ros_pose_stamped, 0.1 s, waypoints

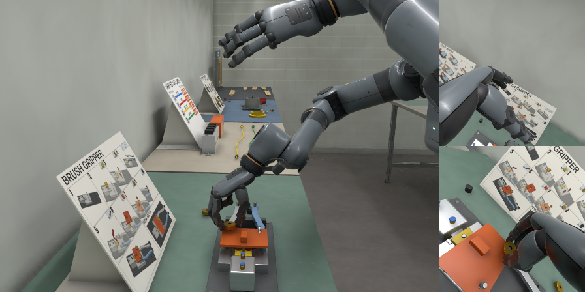R 578 -114 82, -2 -1 -100, 99 14 -2, 21, tips 16 26 124, 25 65 125, 6 62 124, -13 41 58. L 540 2 500, 48 -68 -55, -80 -60 4, 96, tips 17 13 122, 29 -106 123, 6 -107 125, -18 -107 121. Base. Camera 598 853 505, 0 -97 -23, -100 0 0
right_pose: {position: {x: 0.5777, y: -0.1142, z: 0.0822}, orientation: {x: -0.654, y: -0.756, z: 0.009, w: 0.004}}
right_gripper: {position: 0.0210}
right_thumb: {thumb_x: 0.0160, thumb_y: 0.0260, thumb_z: 0.1236}
right_index: {index_x: 0.0251, index_y: 0.0649, index_z: 0.1250}
right_middle: {middle_x: 0.0056, middle_y: 0.0619, middle_z: 0.1244}
right_ring: {ring_x: -0.0133, ring_y: 0.0408, ring_z: 0.0578}
left_pose: {position: {x: 0.5397, y: 0.0018, z: 0.5003}, orientation: {x: 0.793, y: -0.382, z: 0.416, w: 0.228}}
left_gripper: {position: 0.0960}
left_thumb: {thumb_x: 0.0168, thumb_y: 0.0126, thumb_z: 0.1220}
left_index: {index_x: 0.0291, index_y: -0.1060, index_z: 0.1235}
left_middle: {middle_x: 0.0056, middle_y: -0.1069, middle_z: 0.1246}
left_ring: {ring_x: -0.0180, ring_y: -0.1070, ring_z: 0.1210}
base: {forward: 0.0000, left: 0.0000, turn_left: 0.000}

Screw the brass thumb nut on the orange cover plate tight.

right_pose: {position: {x: 0.5779, y: -0.1120, z: 0.0822}, orientation: {x: -0.874, y: -0.485, z: 0.008, w: 0.001}}
right_gripper: {position: 0.0060}
right_thumb: {thumb_x: 0.0186, thumb_y: 0.0455, thumb_z: 0.1180}
right_index: {index_x: 0.0242, index_y: 0.0534, index_z: 0.1221}
right_middle: {middle_x: 0.0056, middle_y: 0.0533, middle_z: 0.1204}
right_ring: {ring_x: -0.0133, ring_y: 0.0412, ring_z: 0.0576}
left_pose: {position: {x: 0.5393, y: 0.0017, z: 0.4997}, orientation: {x: 0.793, y: -0.382, z: 0.416, w: 0.228}}
base: {forward: 0.0000, left: 0.0000, turn_left: 0.001}
